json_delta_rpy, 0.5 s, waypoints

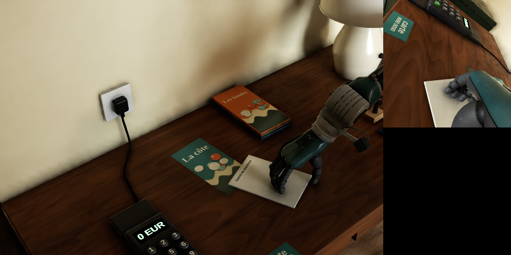R 503 -200 918, 2 -1 -100, 91 42 2, 69, tips 15 5 124, 21 89 126, 4 89 125, -12 89 122, -27 92 108. Camera 579 653 1758, 15 -77 -62, -99 -15 -6

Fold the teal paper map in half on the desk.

{"arm": {"position": {"x": -12.2, "y": 5.9, "z": -4.6}, "rotation": {"roll": -0.1, "pitch": 0.8, "yaw": 2.1}, "thumb": {"thumb_x": 0.3, "thumb_y": -0.1, "thumb_z": 0.1}, "index": {"index_x": 0.5, "index_y": -0.5, "index_z": -0.1}, "middle": {"middle_x": 0.8, "middle_y": -1.1, "middle_z": 0.7}, "ring": {"ring_x": -0.1, "ring_y": 0.4, "ring_z": 0.0}, "little": {"little_x": 0.1, "little_y": -0.6, "little_z": -0.1}}}
